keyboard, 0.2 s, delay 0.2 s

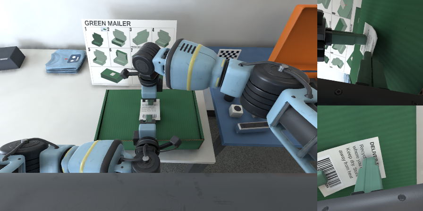R -32 492 373, 0 100 1, -2 -1 100, 0. L -34 485 290, -2 36 93, 0 93 -36, 0. Base. Head 0 54. Camera 1378, 0 81 58, 100 0 0

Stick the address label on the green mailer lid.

L> z12
